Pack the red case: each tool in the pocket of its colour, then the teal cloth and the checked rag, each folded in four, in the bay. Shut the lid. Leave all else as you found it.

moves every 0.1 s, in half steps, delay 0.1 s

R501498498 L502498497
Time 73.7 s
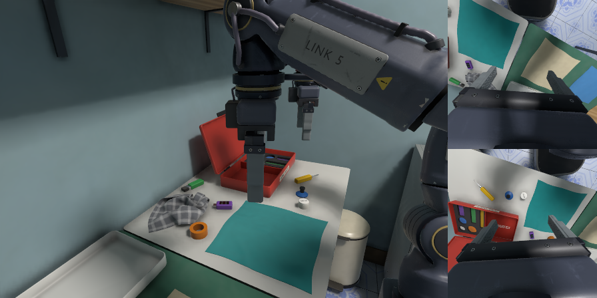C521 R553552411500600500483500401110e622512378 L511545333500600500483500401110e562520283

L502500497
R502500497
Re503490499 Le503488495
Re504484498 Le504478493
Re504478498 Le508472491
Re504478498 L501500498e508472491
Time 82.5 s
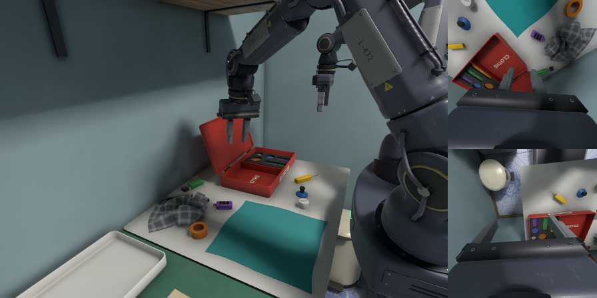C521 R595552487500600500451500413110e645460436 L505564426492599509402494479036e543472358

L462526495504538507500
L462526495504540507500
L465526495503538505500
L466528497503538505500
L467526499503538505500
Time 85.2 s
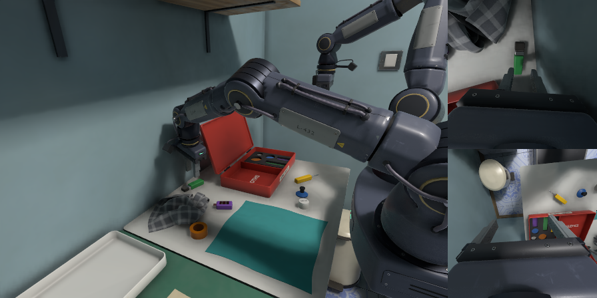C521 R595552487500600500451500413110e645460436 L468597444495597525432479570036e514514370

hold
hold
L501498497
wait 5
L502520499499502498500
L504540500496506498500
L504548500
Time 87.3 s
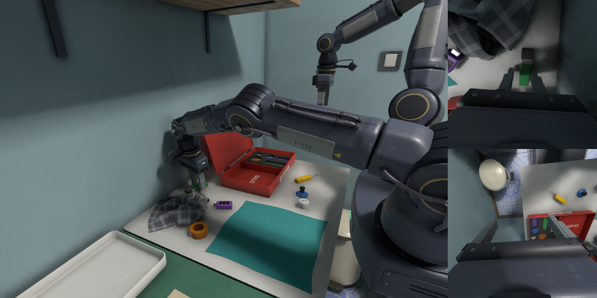C521 R595552487500600500451500413110e645460436 L473609439510599510432499574036e514527375

L502498496500500500464
L501498497
hold
hold
hold
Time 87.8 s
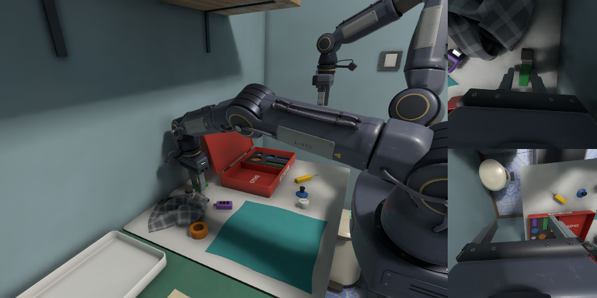C521 R595552487500600500451500413110e645460436 L473609439510599510432500574036e514527375

hold
hold
hold
hold
hold
L504472491
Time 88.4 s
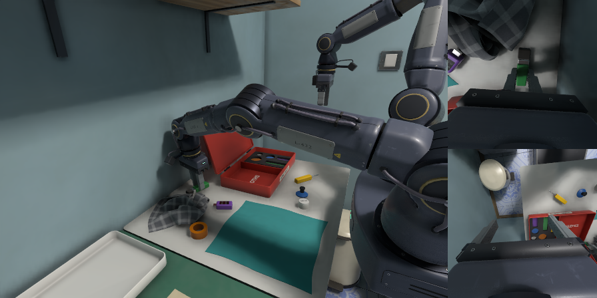C521 R595552487500600500451500413110e645460436 L473609439510599510432500574023e514527375

L506446483
L511420475
L519420470499498498500
L530432473499490498500
L543456475499478498500
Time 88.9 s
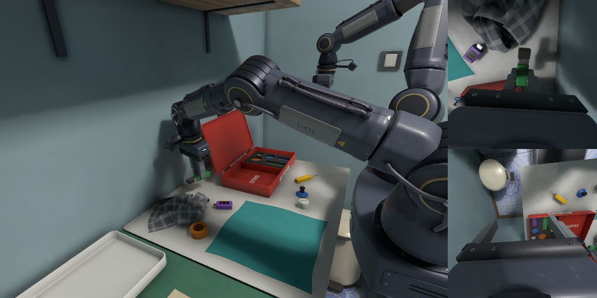C521 R595552487500600500451500413110e645460436 L478592434510599510429500570023e515509368

L556476476500468500500
L565484476500464500500
L572490476500462500500
L572494476499462498500
L573494482499462498500
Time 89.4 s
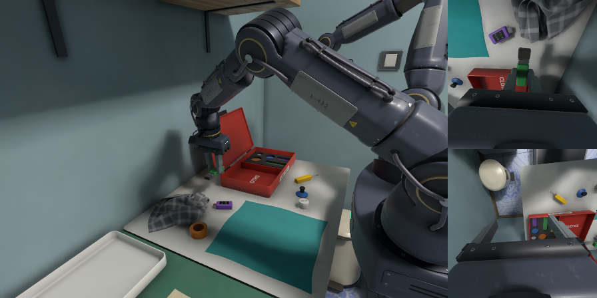C521 R595552487500600500451500413110e645460436 L493589429506599512412500547023e522492361

L573494490500460500500
L574494500500460500500
L572498511500462500500
L562498519500462500500
L548498523502464499500
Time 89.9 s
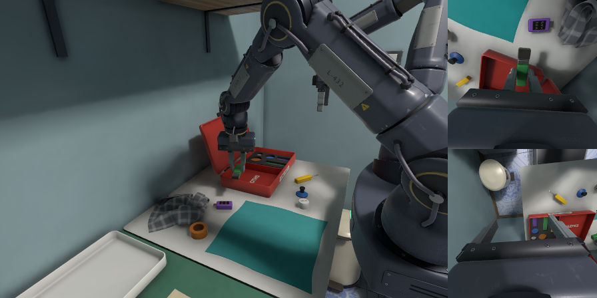C521 R595552487500600500451500413110e645460436 L511588430501599514401499514023e533482364

L541498527502464499500
L541500534499462498500
L542500543500462500500
L541502550500462500500e553508550
L542502556500460500500
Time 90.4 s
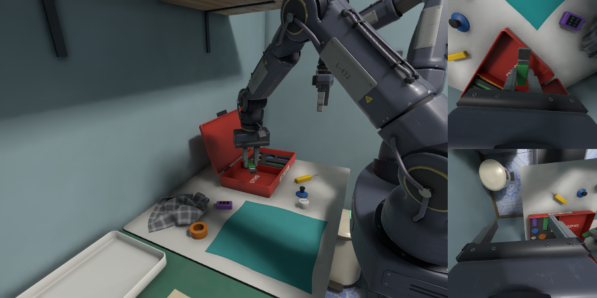C521 R595552487500600500451500413110e645460436 L521589440497599514402500481023e544482374

L542502556500462500500
L542502556500462500500
L542502559503462501500
L542502559503460501500
L545502560502462499500
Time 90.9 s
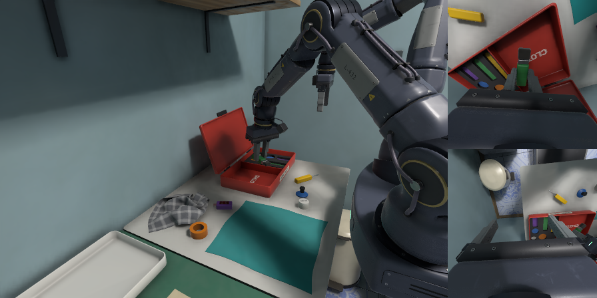C521 R595552487500600500451500413110e645460436 L531589456493599512414500448023e557488387

L542502556500462500500
L542502559500462500500
L541502557500462500500
L540502556500462500500
L536502546502464499500
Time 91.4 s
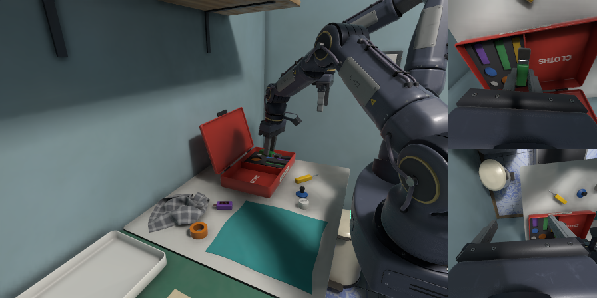C521 R595552487500600500451500413110e645460436 L542590472489599508437500423023e568500398

L528504535503468501500
L521514527502478499500
L519528524500488500500
L511538514
L506540506
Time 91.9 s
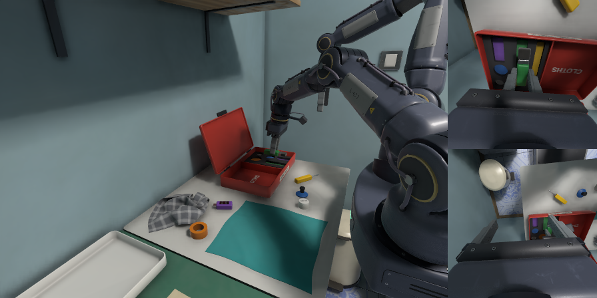C521 R595552487500600500451500413110e645460436 L547596479488599507451500413023e571511403

L500526500
hold
hold
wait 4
L501498497500498500500
hold
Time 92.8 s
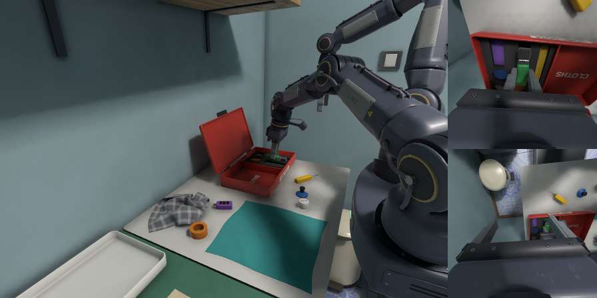C521 R595552487500600500451500413110e645460436 L547599480488599507451500413023e571513404

L502500496501500502500
L504504495503500505500
L504510495504500507500
L502514496504500507500
L501514497504500507500
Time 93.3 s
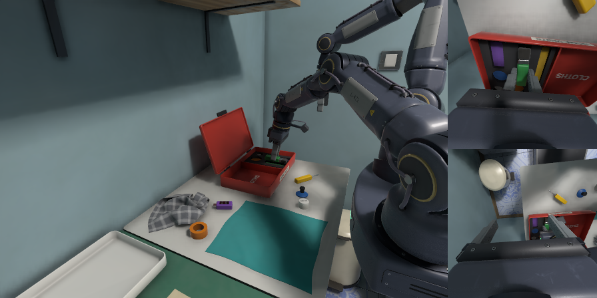C521 R595552487500600500451500413110e645460436 L548602479484598509451500413023e573512404

L501510497
L501506497
L502502496
hold
L504498495499500498500
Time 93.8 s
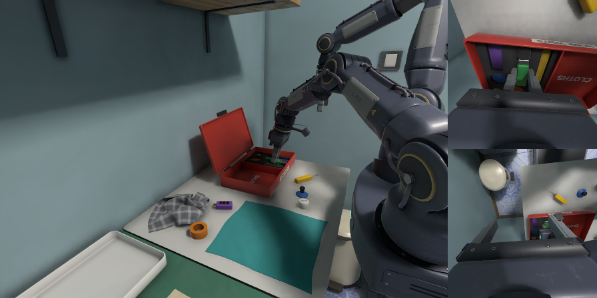C521 R595552487500600500451500413110e645460436 L548603479482598510451500413023e575513404

L502500496498500497500
L502506496497500495500
L502510496496500493500
L501510497496500493500
L501506497497500495500
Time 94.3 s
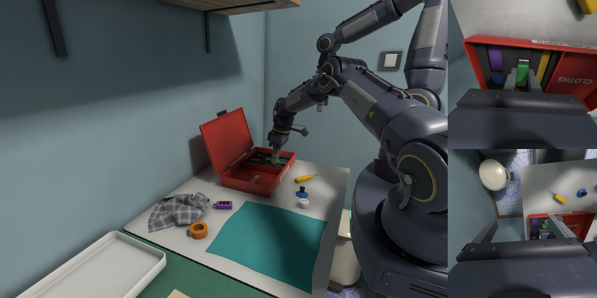C521 R595552487500600500451500413110e645460436 L548605479486599507451500413023e572515405

hold
hold
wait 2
L501500497502500499512
hold
hold
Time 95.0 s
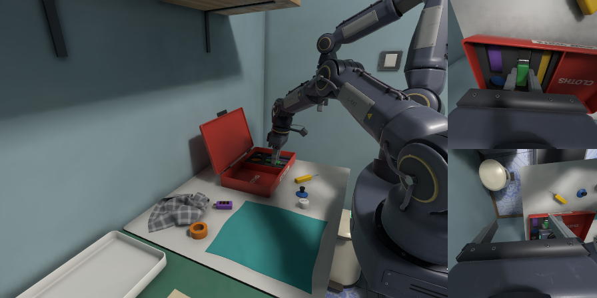C521 R595552487500600500451500413110e645460436 L548605479488599507451500413023e571516405

hold
hold
hold
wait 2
L500474496
L498446492
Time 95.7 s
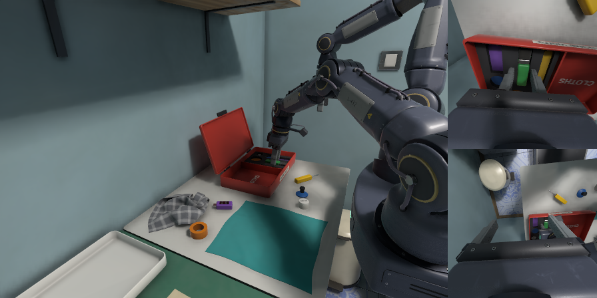C521 R595552487500600500451500413110e645460436 L548604479488599507451500413035e571515404

L493426476500502500500
R497500495500500500460 L489430453498504501500
R479508480500498500460 L480446423497508499500
R456516465500494500460 L474462401498512497500
R434526446500490500500 L469472388498514497500
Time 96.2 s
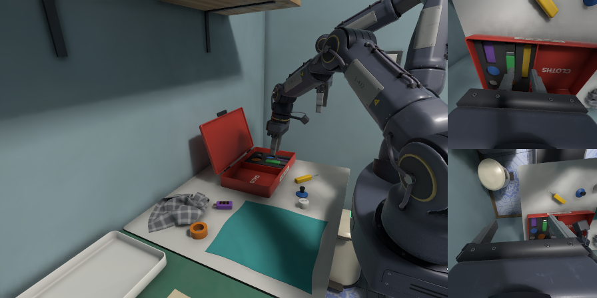C521 R591553484500600500453500412107e644460438 L544589465489599507446500416035e570494395

R418532437500490500460 L469474388496514498500
R413536431501488502464 L469476388497514499500
R413536431501488502500 L469476388497512499500
R410536430501488502500 L469476384496512498500
R410536430500488500500 L468476387496512498500
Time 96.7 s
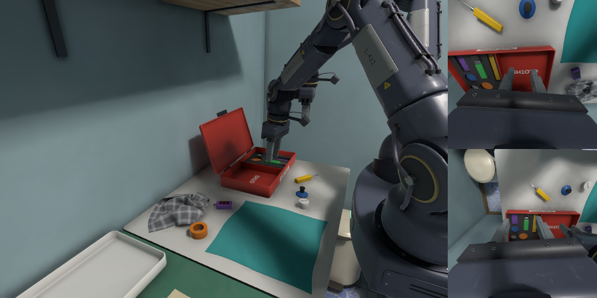C521 R569563467500600500462500408056e631462446 L536583437492599506437500423035e564475376

R411536432500488500500 L467476389496512498500e479454429
R410536430500488500500 L469476388496514498500
R412534429499490503500 L471476387496514498500
R410536430499488503500 L467476385497512499500
R411536432501488502500 L468474387497512499500
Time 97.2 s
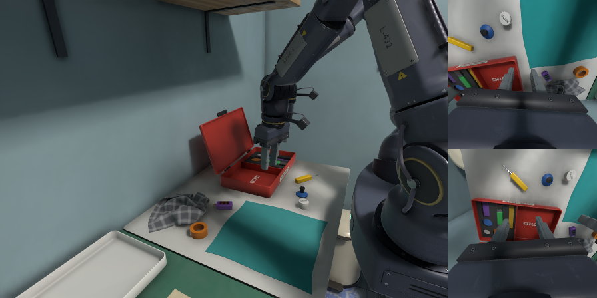C521 R546572450500600500472500404056e609467451 L529577409494600505428500430035e558464356

R411536432500488500500 L469476388496512498500
R413536431501488502500 L469476388496512498500
R411536432501488502500 L469476388496514498500
R412534434501488502500 L470476390497514499500
R411536432498488501500 L469476388497512499500
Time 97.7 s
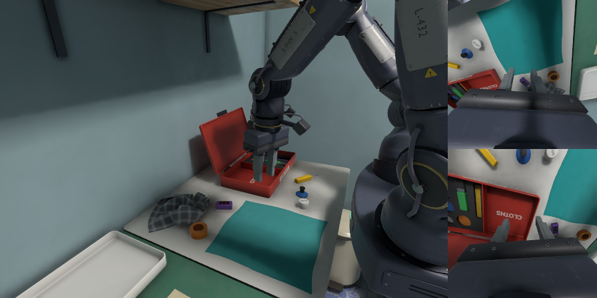C521 R523582432500600501482501402056e584477446 L521571380497600504420500440035e556459331

R414536432498488501500 L469476388496512498500
R412538434501488502500 L469476388496512498500
R412540434501490502500 L469476388495512499500
R419542438501490502500 L471476392496512500500
R434542451 L470474390497514499500
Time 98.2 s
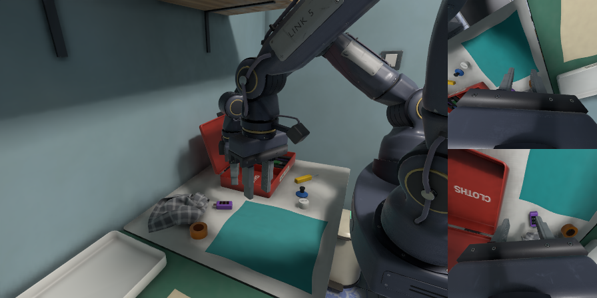C521 R501593414501600501492501400056e564492435 L513566352498600502414500449035e560458309

R455536466 L471476396496512498500
R479522484 L477480414496510498500
R495506496 L483484436497508499500
R501498502 L491490466
hold
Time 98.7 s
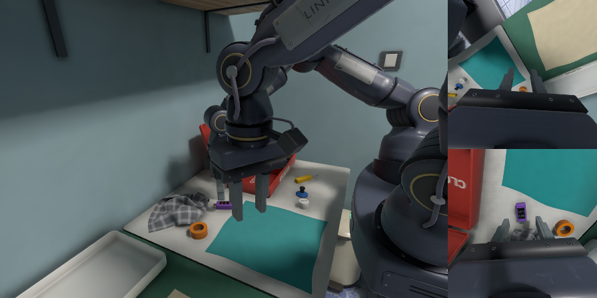C521 R494598410500600501493501400056e558498431 L508561332500600501410501456035e565459300

L500498500
hold
hold
hold
R504496502 L504500502
L505500504
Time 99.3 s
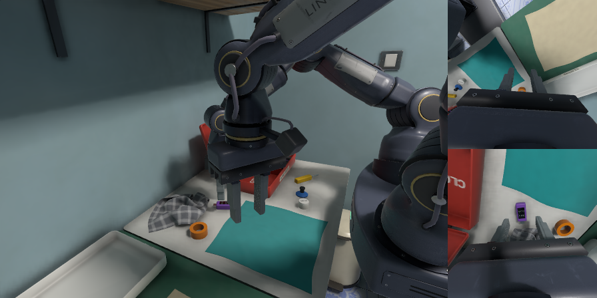C521 R494598410500600501493501400056e558498431 L507561332500600500410500456035e565459300

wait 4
R503498501
hold
hold
hold
R505516501
R506534503e492522510
R505542504e489528509
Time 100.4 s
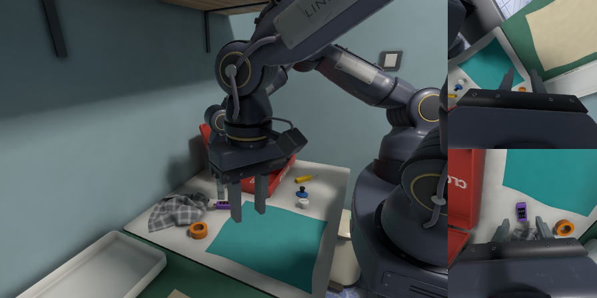C521 R495600410500600501493501400056e558500431 L508562332500600500410500456035e565460300

R503536501
R503532501
R503528501 L503498501
R503518501
hold
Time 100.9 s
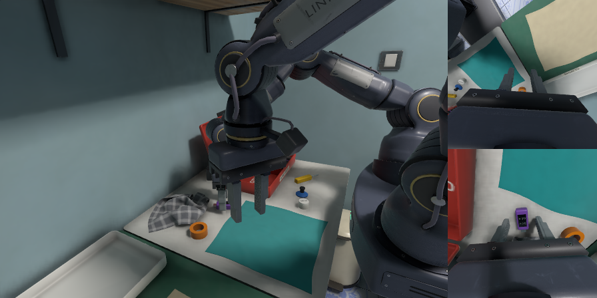C521 R495609410500600501493501400056e555505431 L508561332500600500410500456035e565460300

hold
R503498501498498501460 L503498501
R501498502498498501460
R501498502500500500460
hold
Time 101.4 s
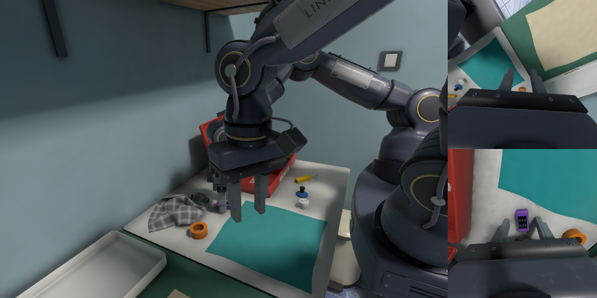C521 R495609411500600500493500400056e556505432 L507561332500600500410500456035e565460300

hold
R503498501500500500460
R503498501500500500471
hold
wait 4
R503470501
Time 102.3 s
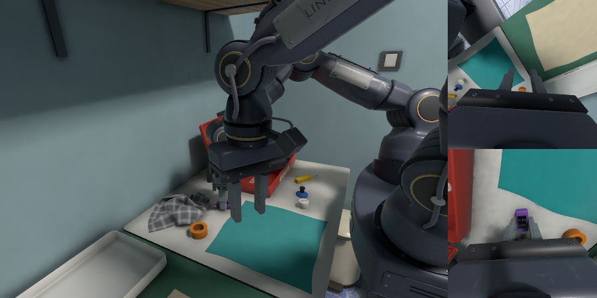C521 R495609410500600501493501400025e555505432 L507561332500600500410500456035e565460300

R504442502
R509418507
R520416518
R541438546500506500500
R561468571500514500500
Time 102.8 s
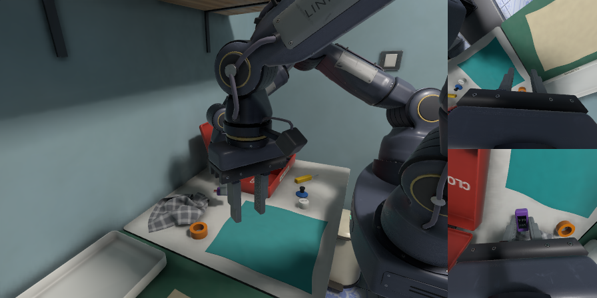C521 R497593413500600501493500400025e563493435 L507561332500600500410500456035e565460300

R575488588500518500500
R578496589499516498500
R581498589499514498500
R581498594500514500500
R579498590500514500500
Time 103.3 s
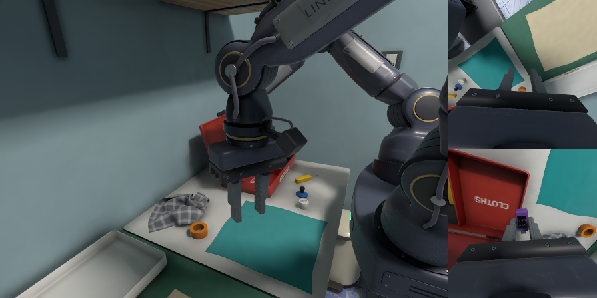C521 R516591435500600500479500402025e578483448 L507561332500600500410500456035e565460300

R580498592500516500500e562478547
R582498591500516500500e563482544
R582498591500516500500e563484540
R578500589500514500500
R578498589500514500500
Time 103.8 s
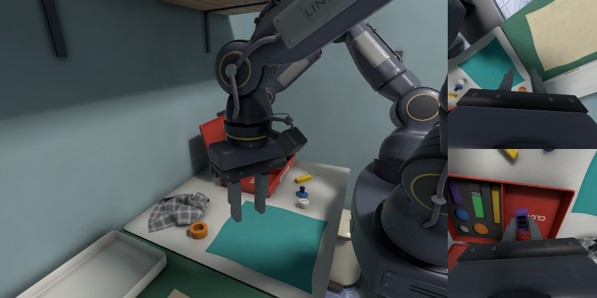C521 R537591461499600500465500406025e595478458 L508561332500600500410500456035e565459300

R578498589502514499500
R578498589502516499500
R577500587500516500500
R570502579500514500500
R553514562502510499500
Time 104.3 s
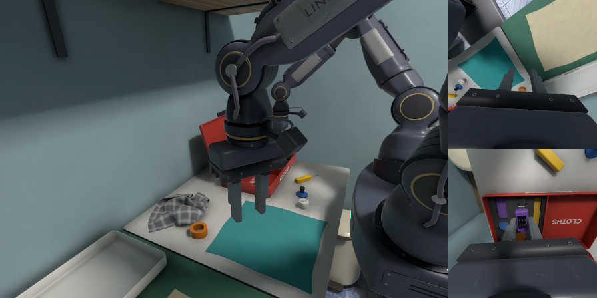C521 R554591481499600500454500411025e608476464 L508561332500600500410500456035e565459301

R535528540502506499500
R518540519
R509540507
R503528501500500500500
hold
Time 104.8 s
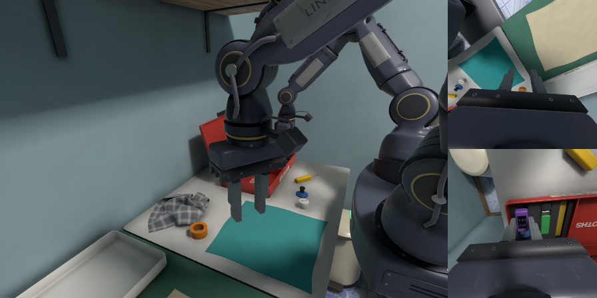C521 R560599489500600501451501413025e607481468 L508561332500600500410500456035e565459301

hold
hold
R501498497
hold
R500498496
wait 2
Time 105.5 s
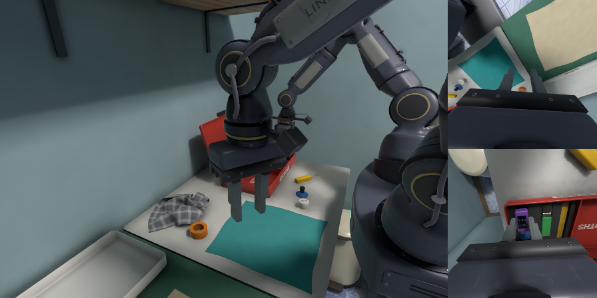C521 R560599489500600500451500413025e606481468 L508561332500600500410500456035e565459301

hold
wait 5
R500506500503500505500
R500512500505500509500
R500518500507500512500
R500516500507500512500
